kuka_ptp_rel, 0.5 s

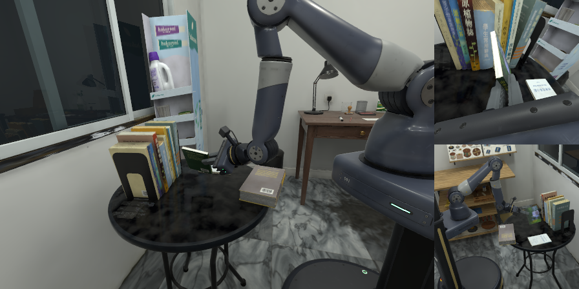R joints 29 64 109 26 -64 -38, 468 -323 126, 56 -75 -35, -54 -65 54, 9. Torso joints 501. Base. Camera 589 306 390, -24 -92 -31, -96 26 -4

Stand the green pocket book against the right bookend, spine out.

PTP_REL {A1 24.08, A2 -2.68, A3 -9.56, A4 -44.81, A5 18.40, A6 29.16}
GRIP(0.4)
